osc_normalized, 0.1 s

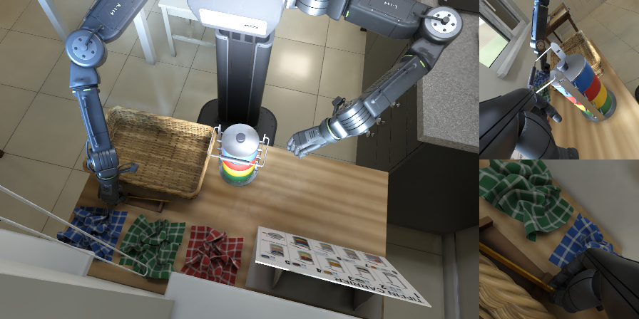R 598 -263 25, -25 0 -97, 97 0 -25, 0, tips 12 35 104, 20 43 106, 5 44 105, -9 36 47, -18 35 43. L 403 265 245, 0 0 -100, -34 94 0, 26, tips 13 -13 105, 13 -66 105, 6 -37 62, -8 -34 56, -18 -33 50. Base. Camera 856 152 1069, -42 -5 -91, -22 98 4

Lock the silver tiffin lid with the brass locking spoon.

[0.004, 0.001, 0.016, 0.000, 0.000, 0.000, 1.00, 0.000, 0.000, 0.000, 0.000, 0.000, 0.000, 0.001, -0.008, -0.002, 0.000, 0.000, 0.000, 0.000, 0.000, 0.000, 0.000, 0.000, 0.000, 0.000, 0.000, 0.000, 0.37, 0.000, 0.000, 0.000, 0.000, 0.000, 0.000, 0.000, 0.000, 0.000, 0.000, 0.000, 0.000, 0.000, 0.000, 0.000, 0.000, 0.000, 0.000]
